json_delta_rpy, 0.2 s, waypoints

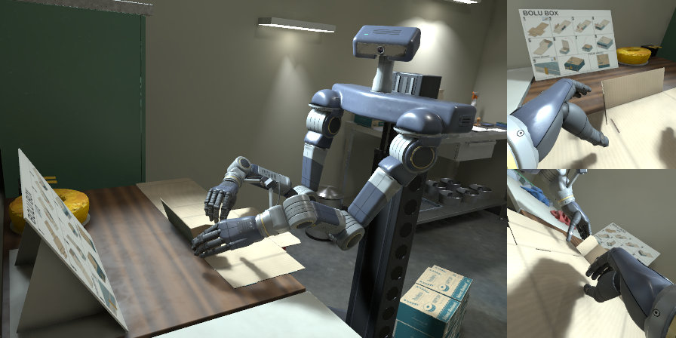R 541 -52 846, 38 43 -82, 55 61 57, 15, tips 13 30 124, 21 60 125, 4 60 125, -12 61 122, -28 63 109. L 626 119 869, 22 -60 -77, -97 -6 -23, 96, tips 15 12 123, 21 -105 125, 4 -107 126, -12 -107 122, -28 -104 102. Base. Camera 993 968 1358, -45 -84 -29, -89 45 8

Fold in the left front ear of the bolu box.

{"right": {"position": {"x": 31.2, "y": -17.8, "z": 31.5}, "rotation": {"roll": 0.0, "pitch": -0.2, "yaw": 0.0}, "grip": 0.30, "thumb": {"thumb_x": 1.5, "thumb_y": -5.1, "thumb_z": 0.5}, "index": {"index_x": 0.0, "index_y": 5.5, "index_z": 0.0}, "middle": {"middle_x": 0.0, "middle_y": 5.5, "middle_z": 0.0}, "ring": {"ring_x": 0.0, "ring_y": 5.6, "ring_z": 0.0}, "little": {"little_x": 0.0, "little_y": 5.3, "little_z": 0.0}}, "left": {"position": {"x": -25.0, "y": 10.2, "z": 26.9}, "rotation": {"roll": 2.9, "pitch": -3.5, "yaw": -2.6}, "thumb": {"thumb_x": 0.1, "thumb_y": 0.6, "thumb_z": 0.7}, "index": {"index_x": 0.0, "index_y": -1.2, "index_z": -0.1}, "ring": {"ring_x": 0.4, "ring_y": -0.5, "ring_z": 0.1}, "little": {"little_x": 0.4, "little_y": 0.4, "little_z": 0.8}}, "base": {"forward": -0.1, "left": -0.4, "turn_left": 0.0}}
